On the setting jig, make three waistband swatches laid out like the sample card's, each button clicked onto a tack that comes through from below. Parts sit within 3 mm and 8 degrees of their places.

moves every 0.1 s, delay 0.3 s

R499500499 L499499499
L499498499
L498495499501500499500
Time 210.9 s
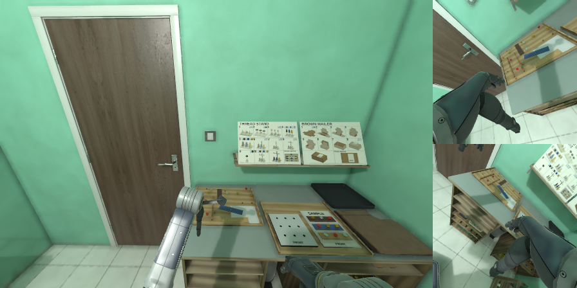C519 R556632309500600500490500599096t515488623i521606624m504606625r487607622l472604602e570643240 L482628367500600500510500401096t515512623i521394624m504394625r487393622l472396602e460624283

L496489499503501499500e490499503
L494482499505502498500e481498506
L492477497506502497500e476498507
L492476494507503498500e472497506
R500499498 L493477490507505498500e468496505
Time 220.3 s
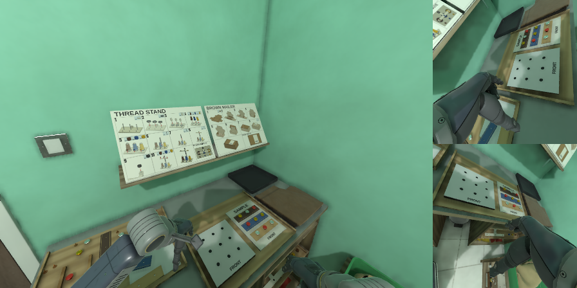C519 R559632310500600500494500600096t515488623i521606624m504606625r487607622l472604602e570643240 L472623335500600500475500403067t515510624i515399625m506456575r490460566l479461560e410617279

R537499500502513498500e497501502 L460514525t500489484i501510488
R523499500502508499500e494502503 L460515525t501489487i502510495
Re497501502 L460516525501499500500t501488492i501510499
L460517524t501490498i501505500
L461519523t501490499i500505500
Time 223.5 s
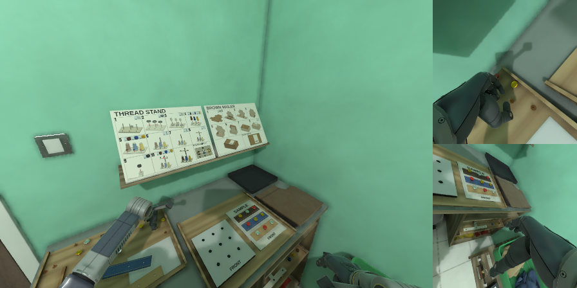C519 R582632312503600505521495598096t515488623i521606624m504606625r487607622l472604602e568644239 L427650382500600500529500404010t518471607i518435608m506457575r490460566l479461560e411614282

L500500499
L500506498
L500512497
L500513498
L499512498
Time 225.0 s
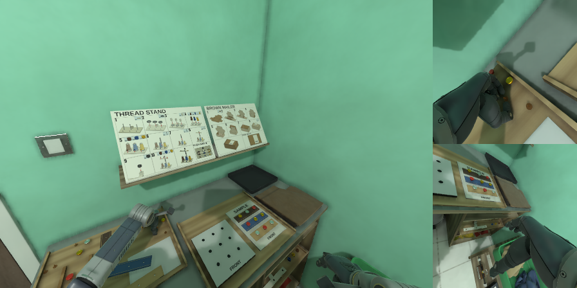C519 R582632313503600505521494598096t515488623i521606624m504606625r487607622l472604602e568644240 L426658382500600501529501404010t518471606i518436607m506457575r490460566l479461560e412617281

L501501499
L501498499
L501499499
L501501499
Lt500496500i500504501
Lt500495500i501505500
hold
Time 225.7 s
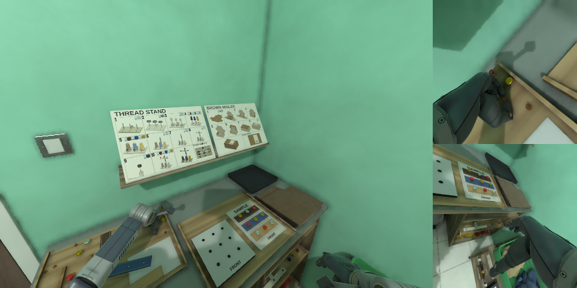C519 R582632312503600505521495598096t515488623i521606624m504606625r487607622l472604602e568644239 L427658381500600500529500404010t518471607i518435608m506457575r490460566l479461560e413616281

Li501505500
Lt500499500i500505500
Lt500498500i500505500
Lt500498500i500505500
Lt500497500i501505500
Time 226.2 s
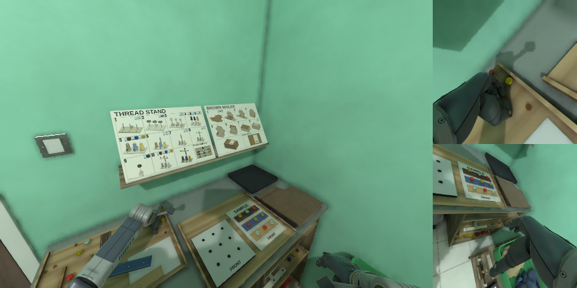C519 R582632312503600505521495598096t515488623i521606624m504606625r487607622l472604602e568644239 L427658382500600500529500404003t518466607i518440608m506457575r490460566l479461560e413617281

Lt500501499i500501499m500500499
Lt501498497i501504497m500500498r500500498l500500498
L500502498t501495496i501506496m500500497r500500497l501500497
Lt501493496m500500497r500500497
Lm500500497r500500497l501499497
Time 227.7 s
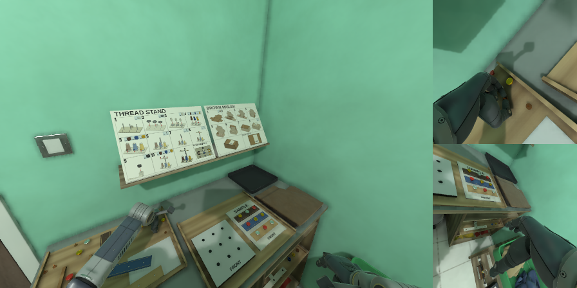C519 R582632312503600505521495598096t515488623i521606624m504606625r487607622l472604602e568644239 L427655381500600500528500404001t518466606i519444608m506457565r490459558l479459552e412616281

L549488485500511500500m500499499r500499499l500499499
L552494484500511500500t501495498i501505498
L552497484500511500500t501497498i501503498
L552499484499510500500m500501502r500500501l501501501e512500507
L552500484499510500500r500500502l501501502
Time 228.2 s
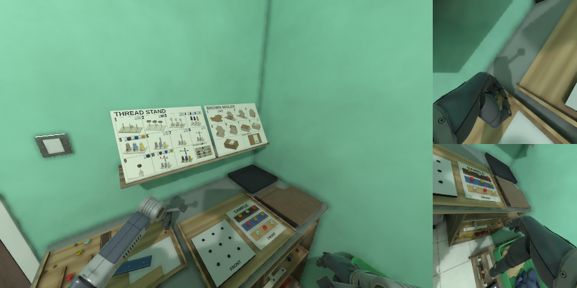C519 R582632312503600505521494598096t515488623i521606624m504606625r487607622l472604602e568644239 L448644375500600501510501401001t517466606i519444608m506455563r490458556l478458551e413615282

L550501485500511500500t500497499m500501502
L545504485500511499500
L532510489500509499500
L518514494500508500500
L507510497
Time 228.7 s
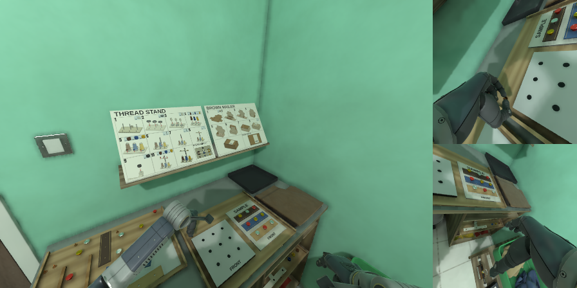C519 R582632312503600505521495598096t515488623i521606624m504606625r487607622l472604602e568644239 L477644367499600500489500401001t518466606i519444608m506456565r490458558l479459552e421616286

L501503498
hold
hold
L502505500
L503511500
L502512499e500502498
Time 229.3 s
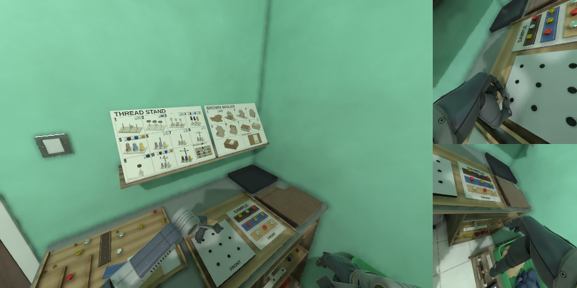C519 R582632312503600505521495598096t515488623i521606624m504606625r487607622l472604602e568644239 L484649364499600500480500402001t518466607i519444608m506456565r490458558l479459553e425618286

L501510499e499501499
L500506499
L499503499
hold
Lt500496498m500500501l500500501
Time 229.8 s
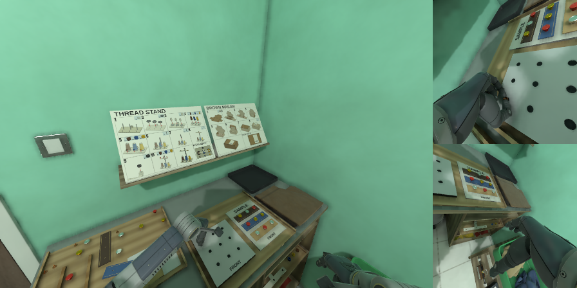C519 R582632312503600505521495598096t515488623i521606624m504606625r487607622l472604602e568644239 L486654364500600500480500402001t518466607i519444608m506456565r490458558l479459553e425619285

hold
Lt500495498i500504499m500499499r500500499l500500499
Lt500494497i500505498
Lt501493497m500499498r500499498
L499499500t501494497i501504498m500500499r500499499
Lt500498499i500501499m500501500r500500501
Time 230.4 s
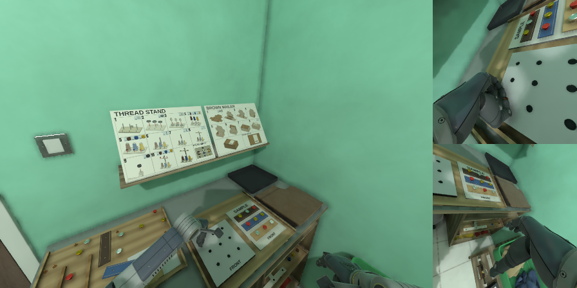C519 R582632313503600505521494598096t515488623i521606624m504606625r487607622l472604602e568644240 L485655365500600500480500402001t518466607i519444607m506456565r490458558l478459553e425620285

Lt500501500i500499500m500500501l500500501
Lt500503500i500498500m500500501
Lt500504500i500496500
Lt500505500i499495500
Lt500502500i499495500m500500502r500501501l500500501
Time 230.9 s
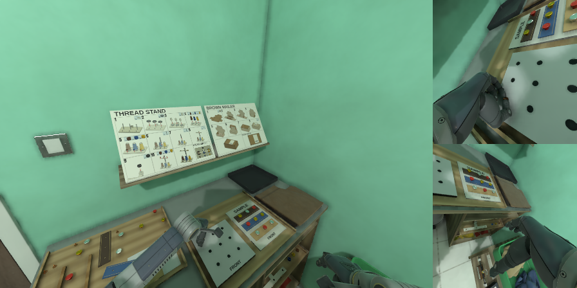C519 R582632312503600505521495598096t515488623i521606624m504606625r487607622l472604602e568644239 L485655365500600500480500402001t518466607i519444607m506456564r490458558l478459552e425619285

Lm500501505r500500502
Lt500499500m500501507r500500502l501502503
Lr500500502l501502504
Lm500500504r500503504
Lr500502504
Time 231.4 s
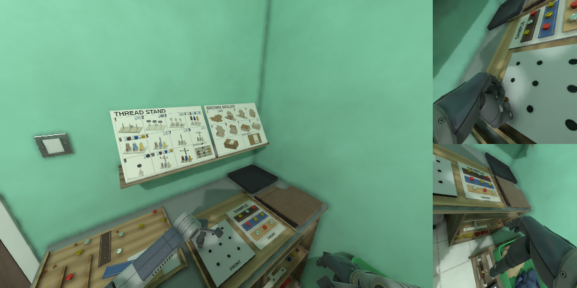C519 R582632312503600505521495598096t515488623i521606624m504606625r487607622l472604602e568644240 L485655365500600500480500402009t518471607i518437608m506456567r490458559l478459553e425619285

Lm500500502r500501504l500500502
L499498499r500500502
L498489499r500500502l500500502
L494480499
L479478501500499500500
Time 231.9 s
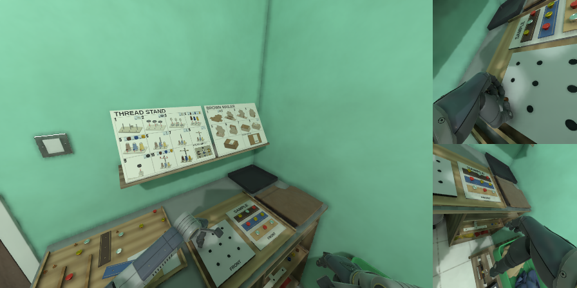C519 R582632312503600505521495598096t515488623i521606624m504606625r487607622l472604602e568644239 L485654365500600500480500402008t518470606i518437608m506457573r490460564l478461558e425619285

L463482503
L454489504500499499500
L449495505e477499488
L448498505500499500500e477498487
L448499505500498500500e481499487
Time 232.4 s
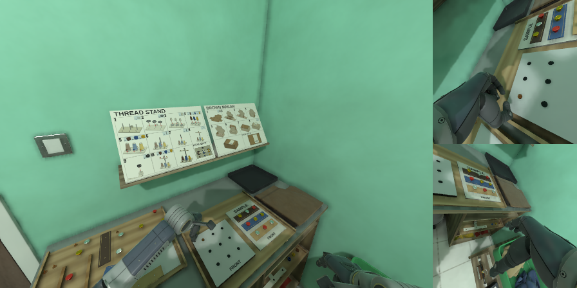C519 R582632312503600505521495598096t515488623i521606624m504606625r487607622l472604602e568644239 L476646366500600500481500402008t518470606i518437608m507457574r490460566l478461560e420618284

L449499505500498500500e483498488
L449500505e484497490
L448499505500499500500e485496491
L448499505500498500500e486494493
L449499505
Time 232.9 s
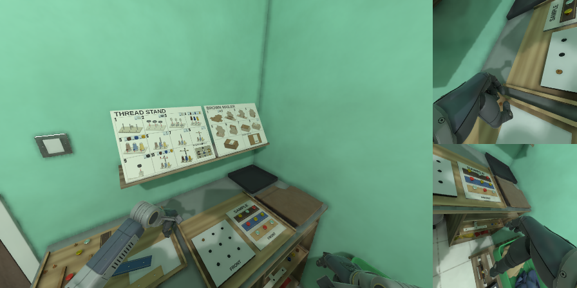C519 R582632312503600505521495598096t515488623i521606624m504606625r487607622l472604602e568644239 L448645369500600500484500401008t518470606i518437608m507457574r490460566l478461560e409618277

L449499505500499501500
L449500504500498501500
L449500505
L449499505501499500500
L449500504500498500500
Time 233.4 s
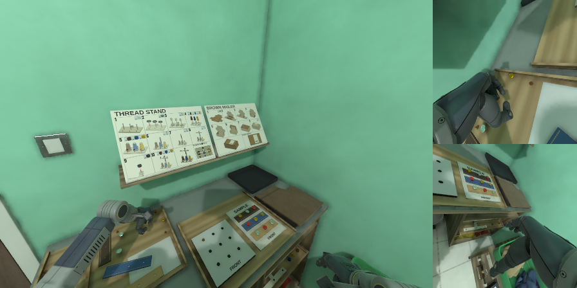C519 R582632312503600505521494598096t515488623i521606624m504606625r487607622l472604602e568644239 L419645372500600500486500401008t518470606i518437608m507457574r490460566l478461560e402614273

L452505504500498500500e493484507
L457509505e496484508
L470514503501499501500
L486516501
L496511499500499500500
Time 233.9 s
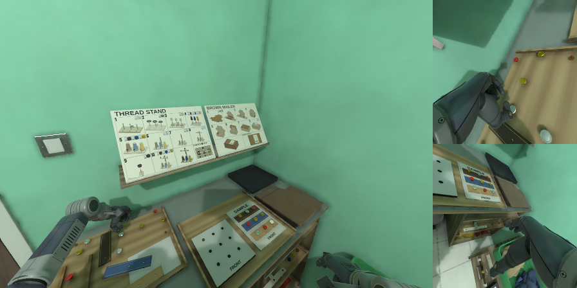C519 R582632312503600505521494598096t515488623i521606624m504606625r487607622l472604602e568644239 L393645375500600499489500401008t518470606i518437608m507457574r490460566l478461560e397607275

hold
hold
hold
L500499499
L500502499
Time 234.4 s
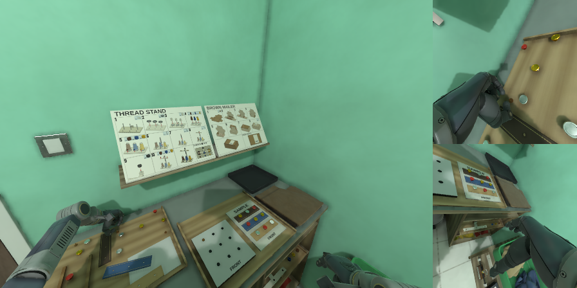C519 R582632312503600505521494598096t515488623i521606624m504606625r487607622l472604602e568644239 L382652377500600500491500400008t518470606i518437608m507457574r490460566l478461560e398606277

L502508498
L502511498
L501510499
L501508499t500495500i501505500
L501505499
Li501505500
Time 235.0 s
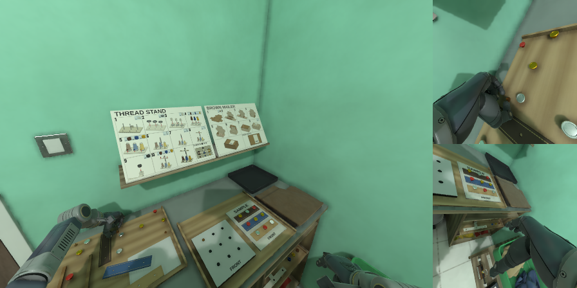C519 R582632312503600505521494598096t515488623i521606624m504606625r487607622l472604602e568644239 L382655376500600500491500400008t518470606i518437608m507457574r490460566l478461560e398607276

L501501498t500498500i500505500
Li500505500
Lt500498500i500505500
Lt500501499i500501499
Lt501498498i501503498m500500499r500499498l501500499
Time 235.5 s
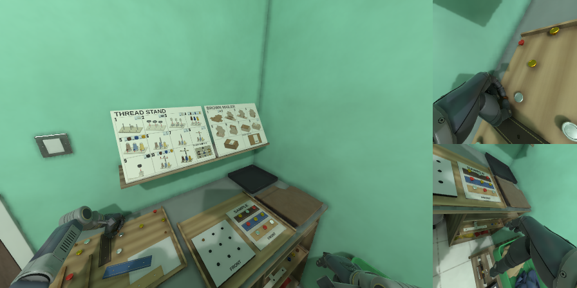C519 R582632312503600505521494598096t515488623i521606624m504606625r487607622l472604602e568644239 L382658377500600500491500400001t518465607i519442608m507457574r490460566l478461560e399608277

Lt501495496i501505496m500500497r500500497l501500497
L500496498i501506497r500500497
L501485498t500493497i501507497m500500497r500500497l501500497
L509475499t500494498i501506498m500500497r500500497l501499497
L524472498500501500500t500497499i500503499m500500497r500500497
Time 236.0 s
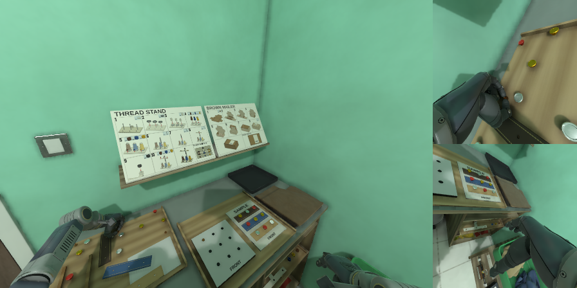C519 R582632312503600505521495598096t515488623i521606624m504606625r487607622l472604602e568644239 L382658376500600500491500400000t518465606i519443607m507457573r490460564l479461558e399608276

L537476497m500500497r500500497l500500498e498503496
L545483498500501500500m500500497r500499498l500499498e501505497
L550490498500502500500t501496498i501504498m500500497
L552495498t501495498r499499498
L552498497500501500500t501495497i501505497m500499498l500499499
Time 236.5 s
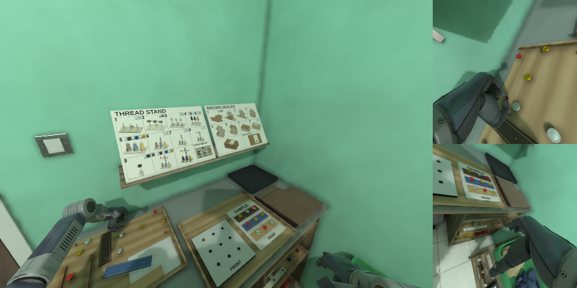C519 R582632312503600505521494598096t515488623i521606624m504606625r487607622l472604602e568644239 L392647376500600500490500401000t517465606i519444608m507456568r490460560l479460554e397608274

L552498498500501500500t501494497i501506497m500499498r499499498
L552499498500502500500t501493496i501506496l500499499e511503508
L552500497t501494497i501505497r500499499l500500499
L551499497500501499500t501495497r500499499
L551499498t500497499i500503499
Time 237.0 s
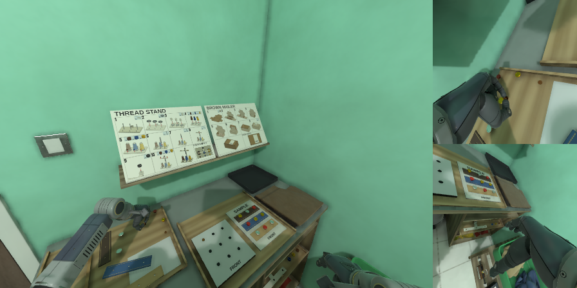C519 R582632312503600505521495598096t515488623i521606624m504606625r487607622l472604602e568644239 L417644375500600500488500401001t518465606i519444608m507456564r490459558l479459552e402613275

L551499498500502500500m500500501r500499501l500500501
L551499498r500500501e517498515
L551500497500501500500i501503498m500500502r500500502l501501501e518496516
L551499497500501500500l501501501e521496516
L551499498e524495516
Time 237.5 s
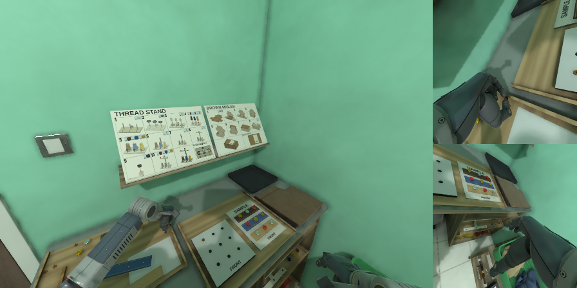C519 R582632312503600505521495598096t515488623i521606624m504606625r487607622l472604602e568644239 L449644374500600500485500401001t518465606i518444608m507455564r490458556l478458551e411615281

L551499498500501500500e526494516
L550500497500502500500e527494515
L547502497e527495513
L538506498501501499500e523497509
L524512499
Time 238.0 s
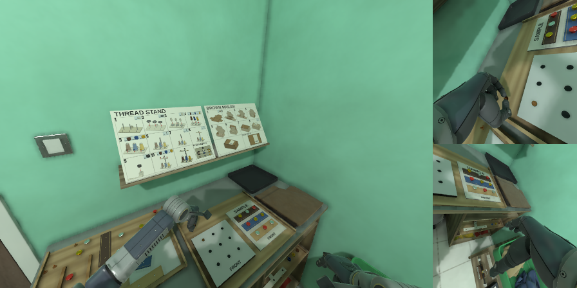C519 R582632312503600505521494598096t515488623i521606624m504606625r487607622l472604602e568644239 L478644373500600500483500401001t517465607i519444608m507455565r490458558l478459553e423612290

L510512498500501500500
L502506499
L500500499
hold
hold
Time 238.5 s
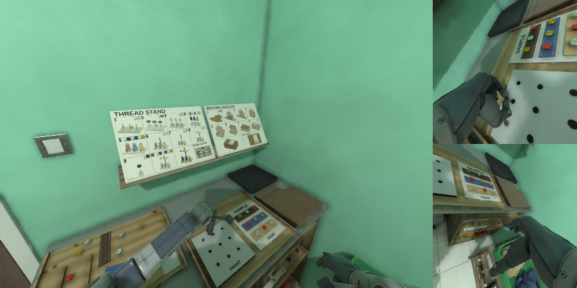C519 R582632312503600505521495598096t515488623i521606624m504606625r487607622l472604602e567644239 L495649372500600500481500402001t517465607i519444608m507455565r490458558l479459553e433612293

L500505498
L501510497
L500511497
L500510498t501498499i500502499
L499507499t500499500i500501500
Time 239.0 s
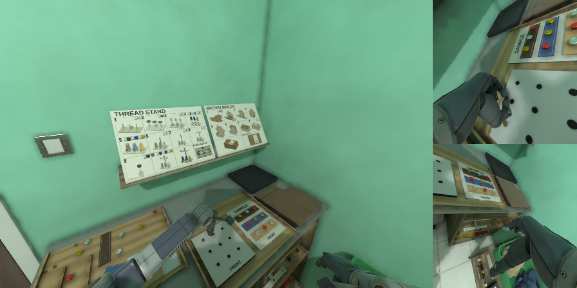C519 R582632312503600505521495598096t515488623i521606624m504606625r487607622l472604602e567644239 L495650372500600500481500402001t517465607i519444608m507455565r490458558l479459553e433612293

L499503499t500501500i500499500
Lt500502500i500498500
Lt500504500i500496500
Lt500505500i500495500
Lt500502500i499495500m500501504r500500502l500500502
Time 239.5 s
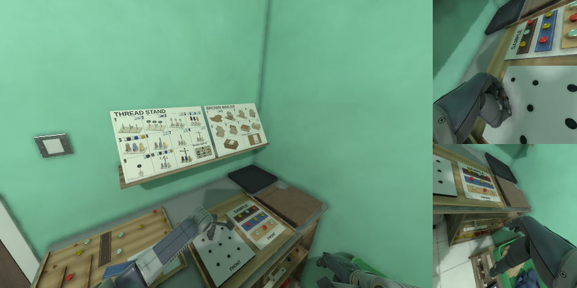C519 R582632312503600505521495598096t515488623i521606624m504606625r487607622l472604602e568644239 L496655372500600500480500402001t518466607i519444608m507455565r490458558l479459553e434614292

L500498499m500500506r500499503l500500503
L498489499500499500500i499498500m500500506r500502506l500501503
L494479498500498500500m500500505r500502504l500500503
L478478495500497500500r500502503l500500502
L462482491500496500500r500500502l500500502e474503491
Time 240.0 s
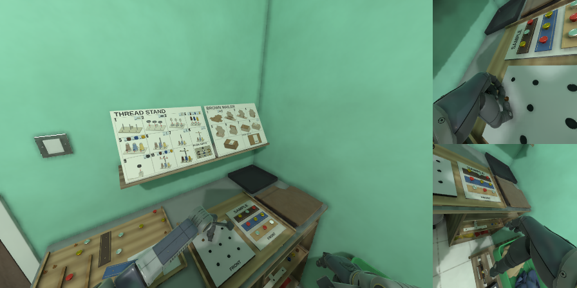C519 R582632312503600505521495598096t515488623i521606624m504606625r487607622l472604602e568644239 L496655372500600500481500402008t518470607i518437608m507456569r490458560l478459555e434614292

L452489489500496500500e469507485
L449495488500496500500r500500501e470510480
L448499488500495500500e472510477
L448500488499495500500l501501501e475510476
L448500488499496500500e477509476
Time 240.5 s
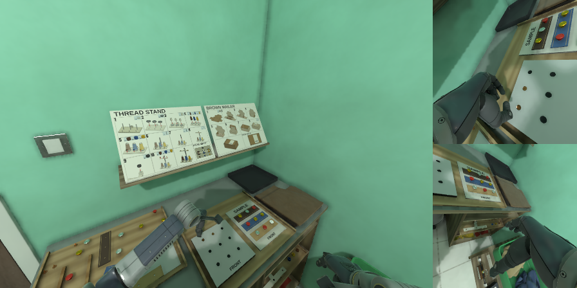C519 R582632312503600505521495598096t515488623i521606624m504606625r487607622l472604602e568644239 L481645369500600500486500401008t518469607i518436608m507456574r490459565l478460558e424615288

L448500488500496500500e479508476
L448499488500495500500e481506476
L449499488500495500500
L449499489500496500500
L449500488499496500500
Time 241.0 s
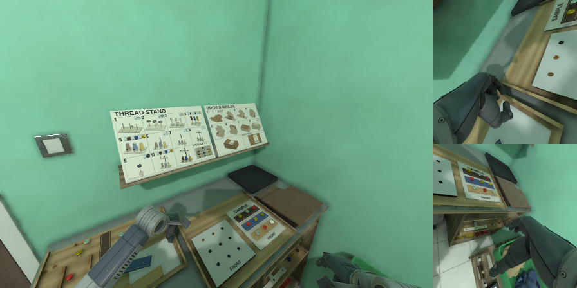C519 R582632312503600505521495598096t515488623i521606624m504606625r487607622l472604602e568644240 L452645363500600500495500400008t518470607i518436608m507456574r490460566l479461559e410620274

L448500488499495501500e486501480
L448500488500495501500e487499481
L448499489500496500500e489499482
L448499489500496500500e490498484
L449499488500495500500e490497485
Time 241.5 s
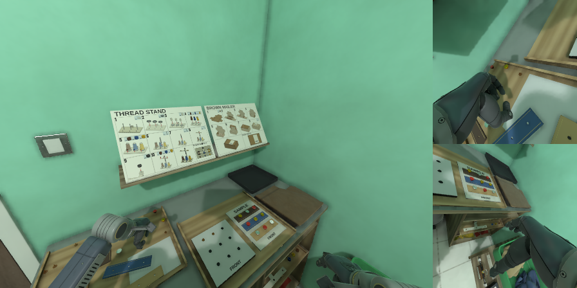C519 R582632312503600505521495598096t515488623i521606624m504606625r487607622l472604602e568644240 L423645356500600500504500400008t518470607i518436608m507456574r490460566l479461559e402623261

L449499488500495500500e490496487
L449499488500496501500
L449499488500496501500
L449499488500495500500
L449499489500495500500
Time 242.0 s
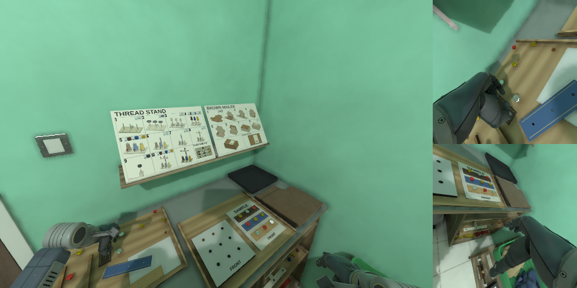C519 R582632313503600505521494598096t515488623i521606624m504606625r487607622l472604602e568644240 L394645350501600500513500401008t518470607i518436608m507456574r490460566l479461559e396622252

L449500489500496500500e489488496
L449501488500496500500e488487496
L452504488501495501500e491490499
L457508490500495501500e494492501
L471514493500496500500e497496502
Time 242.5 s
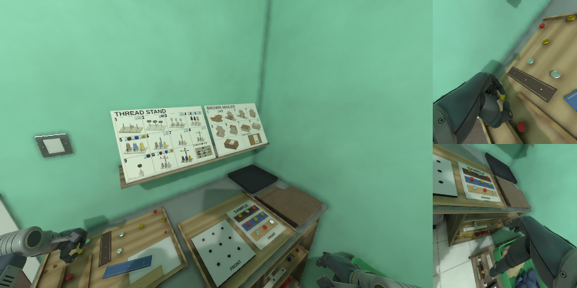C519 R582632313503600505521494598096t515488623i521606624m504606625r487607622l472604602e568644240 L365645344501600500521499402008t518470607i518436608m507456574r490460566l479461559e391618249

L485517496500497500500e501501501
L495511498500498501500
hold
hold
hold
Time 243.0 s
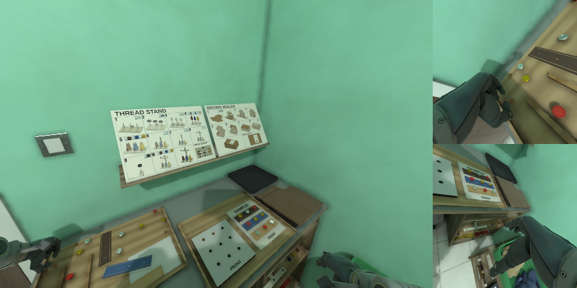C519 R582632313503600505521494598096t515488623i521606624m504606625r487607622l472604602e569643240 L345651340501600500529499404008t518470607i518436608m507456574r490460566l479461559e388614249

hold
hold
hold
L502499500
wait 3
L502504499
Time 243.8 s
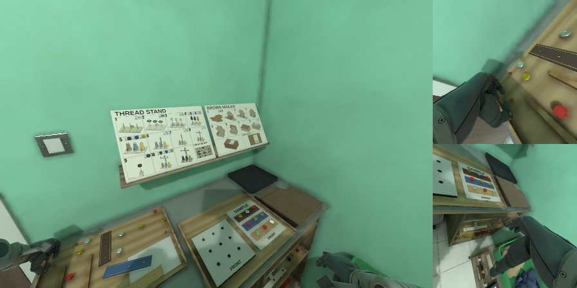C519 R582632313503600505521494598096t515488623i521606624m504606625r487607622l472604602e569643240 L345652340500600500530500404008t518470607i518436608m507456574r490460566l479461559e388615249

L503509498
L503511498
L501510499t500496500i501504500
L500506500t500495500i501505500
L501503499i501505500
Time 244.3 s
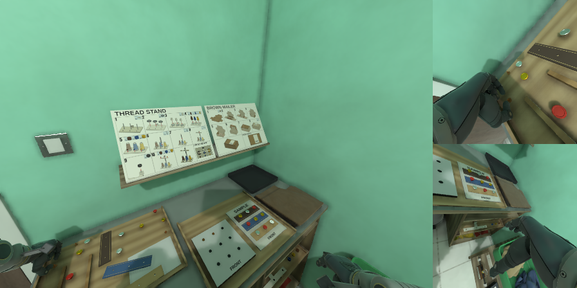C519 R582632313503600505521494598096t515488623i521606624m504606625r487607622l472604602e569644240 L346654340500600500529500404008t518470607i518436608m507456574r490460566l479461559e389616248

L501501499i500505500
Li500505500
Lt500499500i500505500
Lt500502499i500501499
Lt501498498i501503498m499500499r500500499l500500499
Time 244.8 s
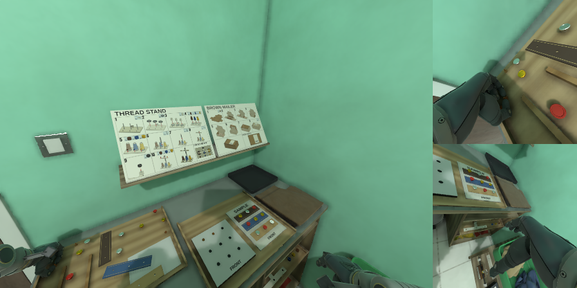C519 R582632313503600505521494598096t515488623i521606624m504606625r487607622l472604602e569644240 L346657340500600500530500404001t518465607i519441608m507456574r490460566l479461559e390617248

Lt501495496i501505496m500500497r500500497l500500497
L501499498t500493497i501507497l501500497
L502490498m500500497r500500497
L504479500500501500500m500500497r500500497l501499498
L517472504501503500500t500494497i501506497m500500497l501499498
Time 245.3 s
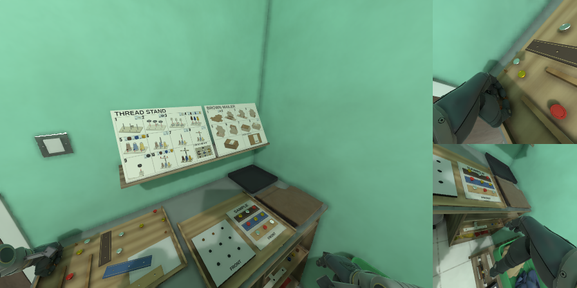C519 R582632313503600505521494598096t515488623i521606624m504606625r487607622l472604602e569644240 L346657340500600500530500404001t518465606i519443607m506456573r490460565l479461558e390617249

L533472507500504500500t501496498i501504498m500500497r500500497l500500498
L544480509500504500500t501497498i501503498m500500497r500500497l500500498e502502500
L549487512500504500500i501504498m500500497r500499498
L551493512500504500500t500496498i501505497r500499498l500499499
L552497512500505500500t500495498m500499498l500499499
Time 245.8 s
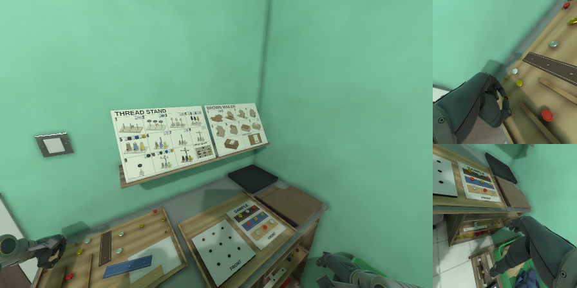C519 R582632313504600505521494598096t515488623i521606624m504606625r487607622l472604602e569643240 L353647342500600500526500403000t517465606i519444608m507456568r490460561l479460554e390616248

L552498512500505500500t500494497i501506497m500499498r499499498l500499499
L552499512500504499500i501505497l500499499e508504510
L552499513500504499500t500495498r500499499l500499499e507503512
L552499512500504500500t500496498i500504498r500499499e508503514
L552500512500504500500t500497499i500503498m500500501r500499500e509502516
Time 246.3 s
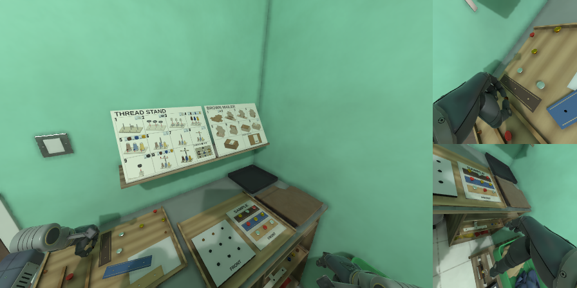C519 R582632313503600505521495598096t515488623i521606624m504606625r487607622l472604602e568644240 L381644349499600500518500402001t518466606i519444608m507455564r490459558l478459552e394620251

L552499512500505500500r500500501l501501501e510500518
L552499512500505500500m500501502e511500519
L551499512500504499500r500500501e511499521
L552500512500504499500e512497522
L551499512500504500500e514496523
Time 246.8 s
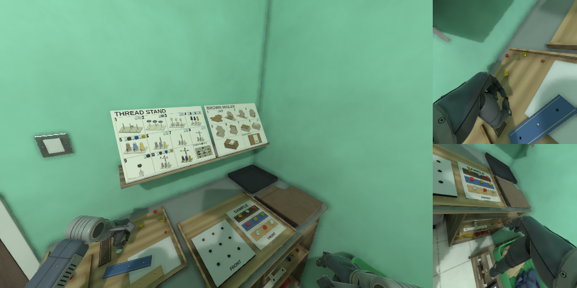C519 R582632313503600505521494598096t515488623i521606624m504606625r487607622l472604602e568644240 L410644356500600500510500400001t518466607i519444608m507455564r490458557l478458552e399622259

L551499512501504500500e515495524
L551499512501504500500
L551499512500505500500
L552499512500505500500
L552500511501504500500
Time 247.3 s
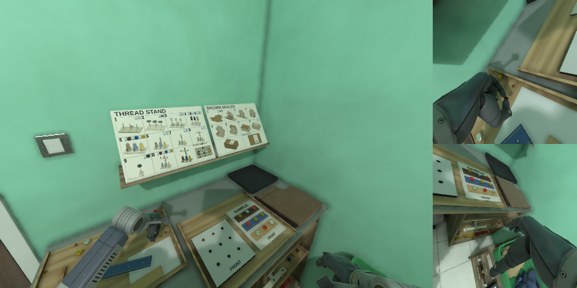C519 R582632312503600505521494598096t515488623i521606624m504606625r487607622l472604602e568644240 L439644363500600500502500400001t518466607i519444608m507456565r490458558l479459552e406620271

L551499511501504500500e524488525
L551499512500504500500e526485525
L551499512500504499500e530486524
L551499512501504499500t500496498m500500501r500500501l500500501e532487521
L550499512501504500500i501504498m500499500r499500500
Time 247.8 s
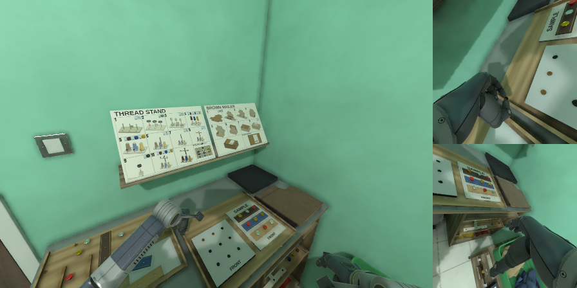C519 R582632312503600505521495598096t515488623i521606624m504606625r487607622l472604602e568644239 L468644370500600500493500400001t518466607i519444608m507456565r490458558l479459552e418615285

L548501511500504500500t501495497m500499499r500499499l500500499
L545503510500504500500t501494497i501505497m500499498r500499498l500499498
L532509507501504500500t501493497i501506497
L517513503501503499500t500493496i501507496
L505509500501502499500m500500499r500500499
